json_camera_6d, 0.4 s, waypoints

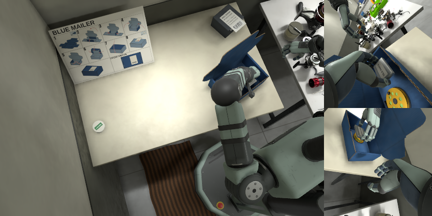R 587 -232 1261, 1 29 96, -95 -30 10, 33, tips 12 17 104, 18 62 105, 3 62 105, -11 63 102. L 402 -127 1274, 0 28 96, -80 57 -17, 55, tips 12 -6 104, 18 -73 105, 4 -73 105, -11 -72 102. Base. Camera 1291, -1 -28 -96
{"right": {"position": [0.587, -0.232, 1.261], "rotation": [-0.313, 0.911, -0.269, -0.950, -0.296, 0.101], "gripper": 0.033, "thumb": [0.012, 0.017, 0.104], "index": [0.018, 0.062, 0.105], "middle": [0.003, 0.062, 0.105], "ring": [-0.011, 0.063, 0.102]}, "left": {"position": [0.402, -0.127, 1.274], "rotation": [0.595, 0.771, -0.225, -0.803, 0.572, -0.166], "gripper": 0.055, "thumb": [0.012, -0.006, 0.104], "index": [0.018, -0.073, 0.105], "middle": [0.004, -0.073, 0.105], "ring": [-0.011, -0.072, 0.102]}, "base": [0.000, 0.000, 0.000]}

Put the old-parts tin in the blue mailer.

{"right": {"position": [0.586, -0.232, 1.261], "rotation": [-0.312, 0.910, -0.274, -0.950, -0.297, 0.098], "gripper": 0.033, "thumb": [0.013, 0.017, 0.104], "index": [0.018, 0.062, 0.105], "middle": [0.003, 0.062, 0.105], "ring": [-0.011, 0.063, 0.102]}, "left": {"position": [0.400, -0.109, 1.333], "rotation": [0.596, 0.771, -0.225, -0.803, 0.572, -0.166], "gripper": 0.040, "thumb": [0.012, -0.028, 0.102], "index": [0.017, -0.062, 0.105], "middle": [0.003, -0.066, 0.104], "ring": [-0.011, -0.070, 0.102]}, "base": [0.000, 0.000, 0.000]}
